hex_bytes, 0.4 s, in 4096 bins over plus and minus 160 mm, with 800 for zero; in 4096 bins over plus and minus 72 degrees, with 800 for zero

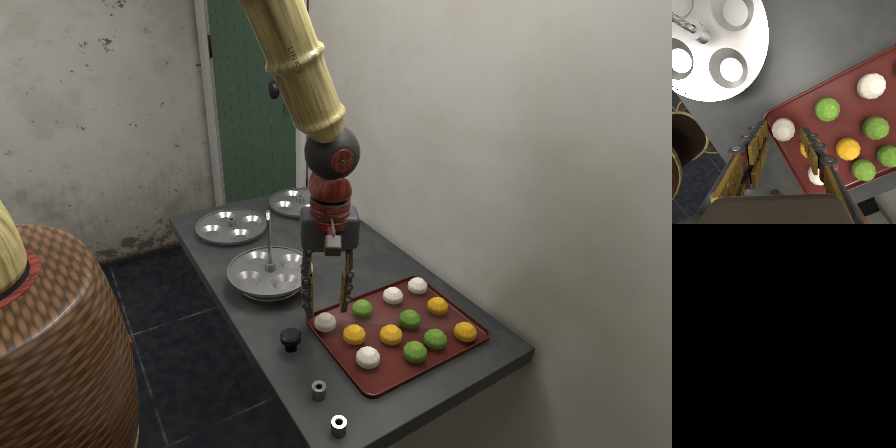R 1 501 619, 0 100 0, 99 1 12, 48. Base. Camera 1323, 2 49 87, 100 -4 0

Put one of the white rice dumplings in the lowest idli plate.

7E87EF8C7800800800A35800800800
